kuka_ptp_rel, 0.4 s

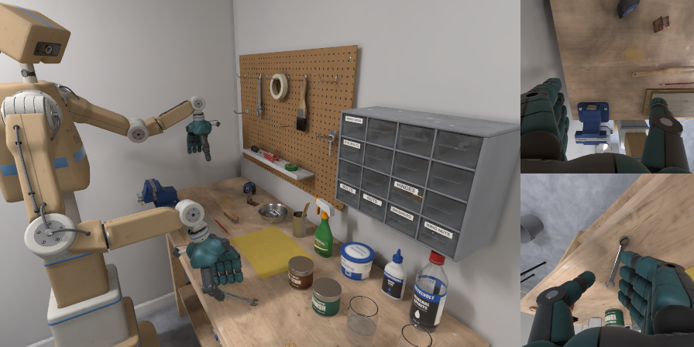R joints -3 42 95 -151 77 135, 434 -545 64, 25 -21 -95, 66 75 1, 45, tips 0 -37 181, 43 34 184, 14 34 184, -14 34 184, -43 34 184. L joints 54 15 63 18 -115 99, 653 242 273, 0 0 -100, 0 -100 0, 156, tips 0 97 180, 43 -93 183, 14 -93 183, -14 -93 183, -43 -93 183. Torso joints 736. Camera 183 -1260 715, 45 82 -35, 87 -49 -2

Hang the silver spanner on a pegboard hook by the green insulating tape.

R: PTP_REL {A1 16.86, A2 0.38, A3 -25.61, A4 7.40, A5 4.70, A6 -7.58}
R: GRIP(45.3)
R: SET_index({index_x 0.0, index_y 1.8, index_z -0.1})
L: PTP_REL {A1 -0.25, A2 0.09, A3 0.58, A4 0.12, A5 -0.26, A6 0.07}
